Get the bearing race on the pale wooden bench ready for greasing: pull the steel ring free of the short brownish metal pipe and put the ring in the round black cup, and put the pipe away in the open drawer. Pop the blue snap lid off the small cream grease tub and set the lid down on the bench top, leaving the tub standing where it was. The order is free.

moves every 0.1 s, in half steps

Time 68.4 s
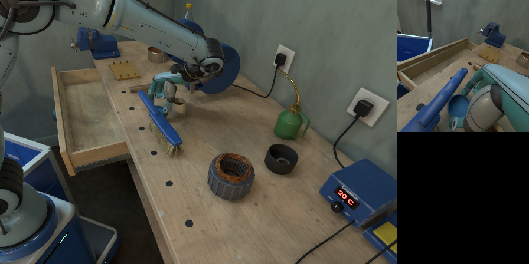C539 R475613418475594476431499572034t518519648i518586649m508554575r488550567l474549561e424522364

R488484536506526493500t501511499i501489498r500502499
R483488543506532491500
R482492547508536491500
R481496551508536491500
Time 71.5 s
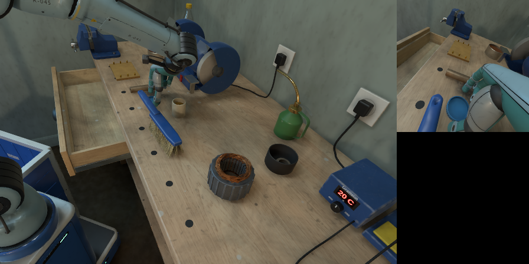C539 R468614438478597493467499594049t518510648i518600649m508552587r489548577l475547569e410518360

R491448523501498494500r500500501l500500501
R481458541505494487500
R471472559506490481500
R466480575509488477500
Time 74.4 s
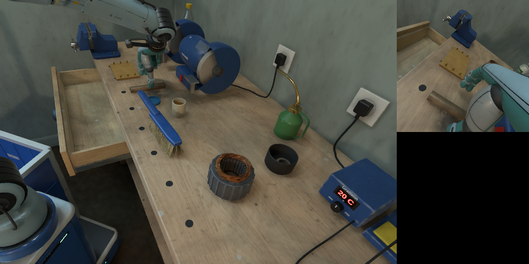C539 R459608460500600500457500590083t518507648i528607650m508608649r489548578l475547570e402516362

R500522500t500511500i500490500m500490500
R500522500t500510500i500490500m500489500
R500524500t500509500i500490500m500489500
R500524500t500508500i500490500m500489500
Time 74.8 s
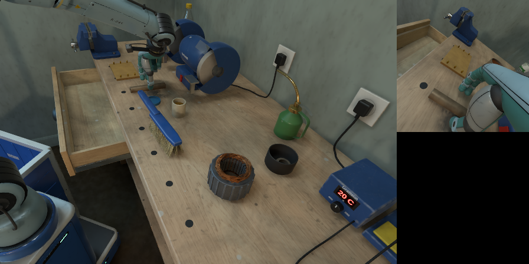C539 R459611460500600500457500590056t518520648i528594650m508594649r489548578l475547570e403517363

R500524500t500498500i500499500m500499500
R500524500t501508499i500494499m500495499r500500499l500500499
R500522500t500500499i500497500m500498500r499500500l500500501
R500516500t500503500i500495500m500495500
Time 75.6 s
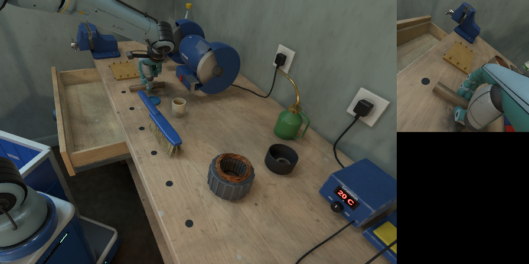C539 R459616460500600500457500590024t519539645i527579648m508580647r488548577l475547569e404518364

Rt499498502i501502501m500501502
Rt501521495i499492498m499492497r500501498l500500498
Rt500500501i500500501m500499500r499500500l500500501
Rt500494501i500498501m500498501l500500501
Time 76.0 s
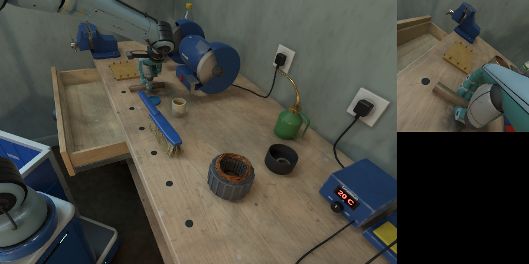C539 R459616460500600500457500590022t518539646i528578648m507578648r488548577l475547570e404518364

Rt500506499i500498500m500498500l501500500
Rt502526492i499489496m500489496r500500497l501500497
Rt504537485i498483494m499483493
Rt504532486m499484493r500500496l501500497
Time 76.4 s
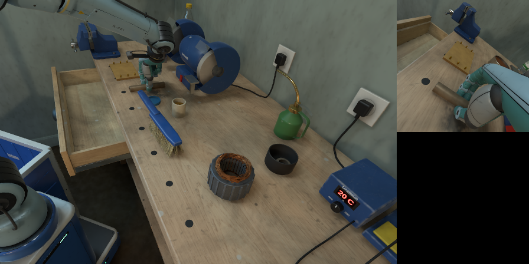C539 R459616460500600500457500590018t518541646i528577648m507576648r488548576l475547568e404518364

Rt504532486i498482494m499483493r500500497l501501497
Rr500500497l501501497
Rr500501497l500501497
Rr500501497l500500497
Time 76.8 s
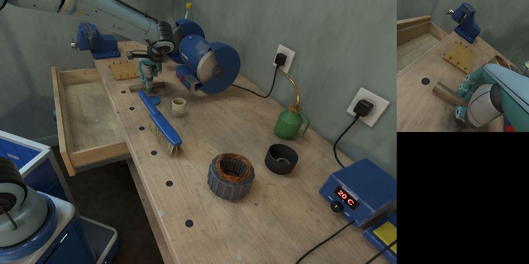C539 R459616460500600500457500590017t518541647i529576648m507576648r488548572l475548565e404518364

hold
Ri497483494r500501497l500501498
hold
R500488500
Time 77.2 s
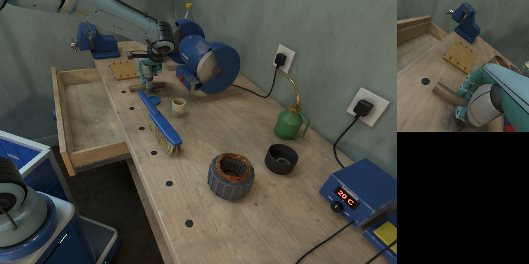C539 R459616460500600500457500590017t518541647i528576648m507576648r488549569l474548562e404518364

R500466498r500501498l500501499
R496446497
R489436492500502500500
R472444480500508500500r499502499
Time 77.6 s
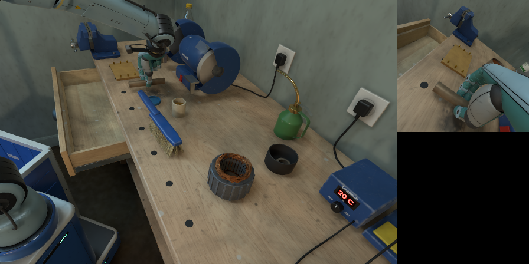C539 R459610459500600500458500591017t518541647i528576648m507576648r488550567l474550561e402516362

R445460460500520500500
R420478440500530500500
R405490427500536500500
R398498421500538500500
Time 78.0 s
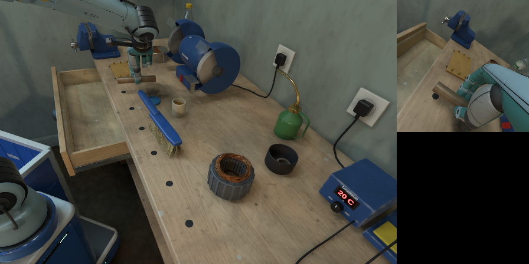C539 R449605451500600500470500595017t518541647i528576648m507576648r488551566l474550561e390513350

R394500421500540500500
R392500420500540500500
R392500418500540500500
R394500421500538500500
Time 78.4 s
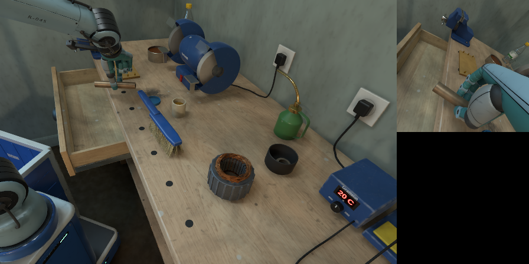C539 R432606438500600501492500600017t518541647i528576648m507576648r488551566l474550561e371513331

R396502421500538500500
R406510429500534502500
R423524439500528502500
R446544456500520502500
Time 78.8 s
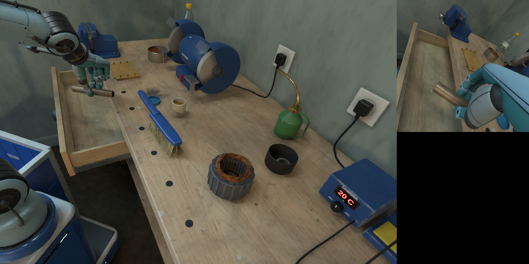C539 R417607426500600501512499599017t518541647i528576648m507576648r488551566l474550561e359518310

R469564471
R485578485
R494586491
R497572493498500500500
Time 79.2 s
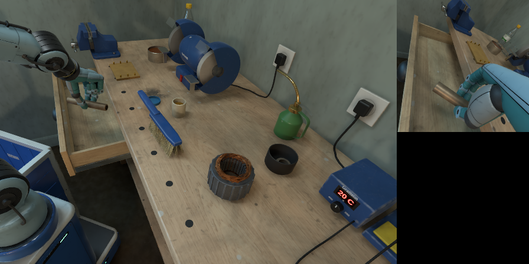C539 R413619423500600500517500599017t518541647i528576648m507576648r488551566l474550561e358519307

R499546496
hold
hold
hold
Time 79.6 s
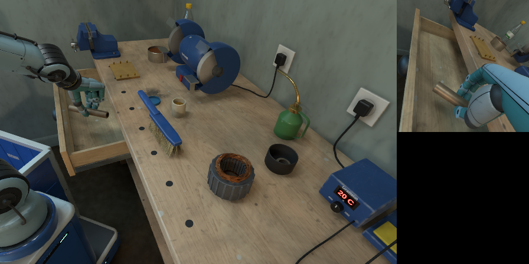C539 R413625422500600500517500599017t518541647i528576648m507576648r488551566l474550561e360519309

hold
R500526500
R500556500e517496528
R500582500e524498540
R500590500e527504545
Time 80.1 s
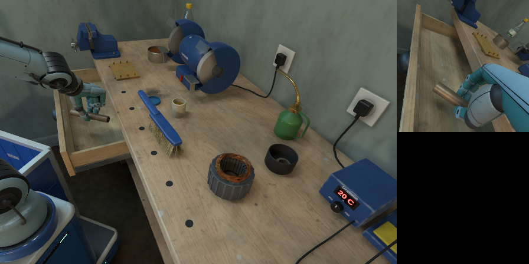C539 R412631422500600500517500599017t518541647i528576648m507576648r488551566l474550561e362519312

R500590498e526514542
R500588498e525524538
R500582500e520530533
R500574500t503533485i498484495e517536526
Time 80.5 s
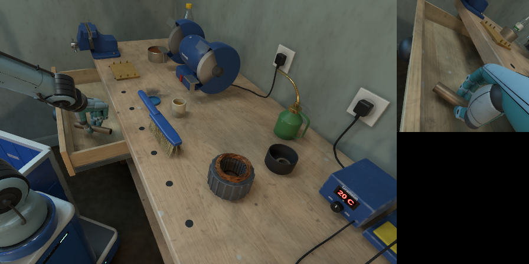C539 R413646422500600499517501599017t518541647i528576648m507576648r488551566l474550561e366522319

R500560500e511532517
R500544500e506528509
R500530500e503522505
R500526500t502525490i498487496m500487495e503518505
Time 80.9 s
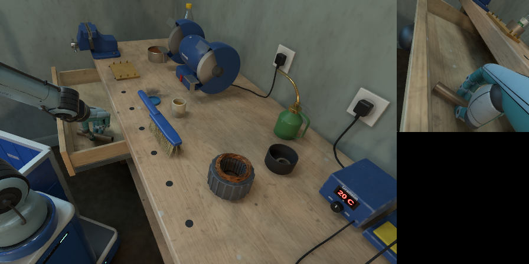C539 R413655422500600499517501599017t518541646i528576649m507576648r488551566l474550561e368526322

R500516500t500509498i499496499m500495499e502512502
Rt500499500i500501500m499500500e500506500
Rm500501500
Ri500501500m500501500
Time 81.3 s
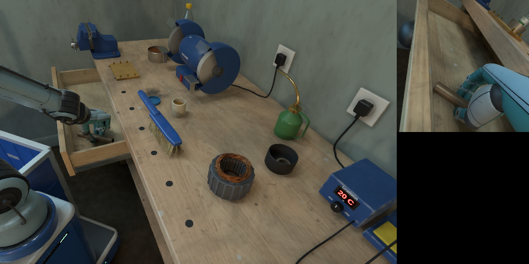C539 R413656422500600500517500599021t518539647i528578649m507577649r488551566l474550561e368528322

Rt500500499i500501500m500501500
Rt500498500i500504500m500503500
R498504500500500500500t500491500i500509500m500508499r500498503l501498502
Rt500488501i501510501m500509500r500499504l501497504
Rt500488501i501509501m500505501r501496505l501498506
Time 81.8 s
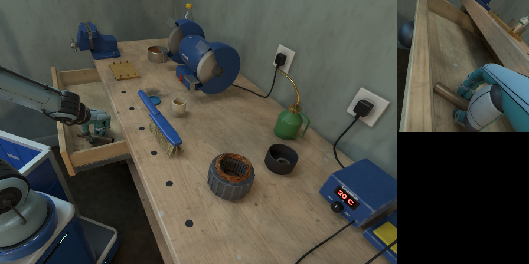C539 R413656422500600500517500599035t518532647i528584648m507585648r488550569l474548563e368528322

Rt500490501i501507501m500500501r500498507
Rt500497501i500500501r500499508l501500506
R498504498t500508500i500497500m500498500r500500505
Rt501522495i499490498m500492497r500501499l501500500
